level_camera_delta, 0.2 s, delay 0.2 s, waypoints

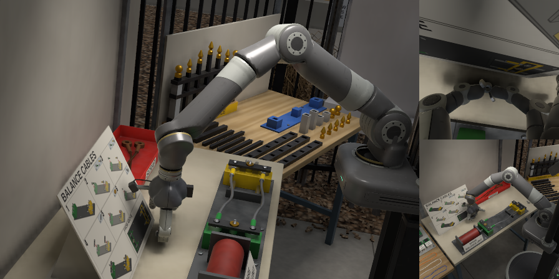R -9 900 1519, 0 100 5, -7 -5 100, 10, tips 0 -21 158, 30 122 159, 0 13 160, -30 123 158. Camera 1751, 5 38 93, 99 -13 0

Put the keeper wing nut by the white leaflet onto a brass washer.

R500498500499501500490t500505498i500491507m500492497r500490507
